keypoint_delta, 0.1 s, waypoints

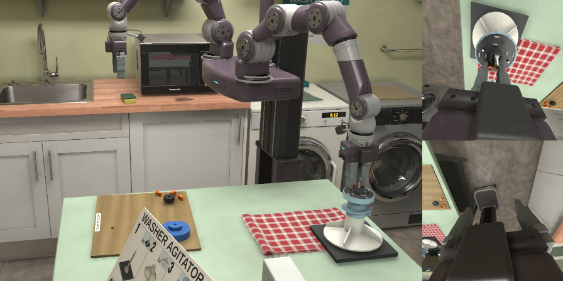R -339 404 1870, -1 100 0, -32 -1 95, 94. L 419 582 1293, 0 100 0, -98 0 -21, 23. Base. Camera 761, 1 34 94, 100 -2 0

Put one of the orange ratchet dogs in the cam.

R499500500502499500502501500 L500503500522499505478499495 B501500500
